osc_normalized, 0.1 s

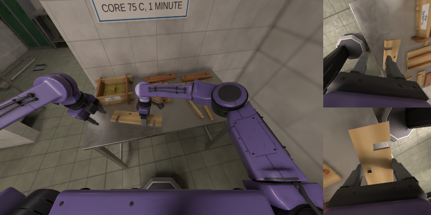R 475 93 946, -13 6 -99, -99 10 13, 80. L 400 292 1075, 14 -8 -99, 94 -30 16, 50. Base. Head 0 52. Camera 126 0 1496, 62 0 -78, 0 -100 0

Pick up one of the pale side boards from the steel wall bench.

[-0.033, -0.026, 0.022, 0.011, 0.035, -0.099, -0.48, 0.009, -0.081, 0.001, -0.020, -0.050, -0.100, -0.07, 0.000, 0.000, 0.000, 0.000, 0.000]
